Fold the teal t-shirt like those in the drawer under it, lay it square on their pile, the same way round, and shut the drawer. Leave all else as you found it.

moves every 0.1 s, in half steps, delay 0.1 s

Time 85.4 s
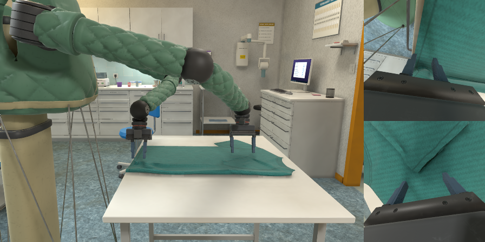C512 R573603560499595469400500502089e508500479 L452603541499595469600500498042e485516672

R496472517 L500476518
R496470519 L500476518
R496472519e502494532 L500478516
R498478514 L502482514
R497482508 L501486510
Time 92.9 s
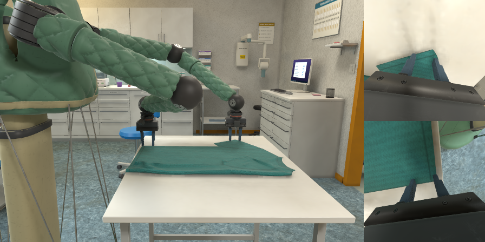C512 R456607598500600500400500502044e500524484 L577607621500600500600500498042e488482682

R498502498 L498502498
R498502498 L496502499
R498502498 L496504499
R498504498
hold
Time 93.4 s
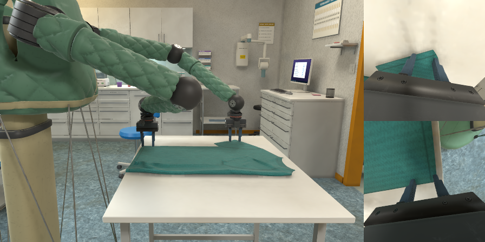C512 R456608598500600500400500502044e500524484 L576607621500600500600500498042e488483681

R498502498
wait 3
R498502498500500500495 L498502498500500500497
hold
R500502498
R500502498502500498500
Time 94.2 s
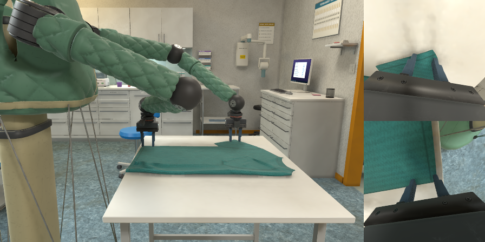C512 R456608598499600499400499501039e500525484 L577607621500600500600500498040e488483681

hold
hold
R498502498500500500496 L498502498500498500496
R500502498
L498502500
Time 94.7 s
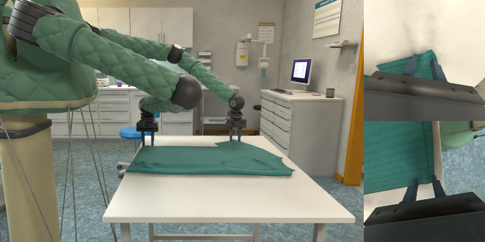C512 R456608598500600500400500501035e500525484 L577607621500600500600500499036e488483681

hold
R500502498500500498496 L498502500500500498496
hold
L498502500
L498504500502500500500
